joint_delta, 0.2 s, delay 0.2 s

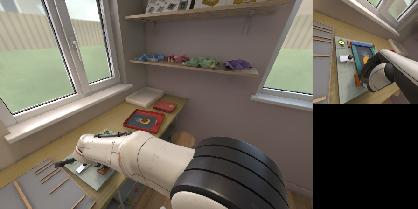R joints -12 -15 136 -48 39 52, 502 34 865, 0 0 -100, 92 -39 0, 16, tips 21 48 176, 34 85 178, 9 84 177, -14 61 79, -32 59 72. Torso joints 359. Base. Camera 7 95 1452, 64 -59 -49, -68 -73 0

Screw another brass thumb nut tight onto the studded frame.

R410599409352793798485t502515495i498492497m500493497r500500500l501500500 B500500500
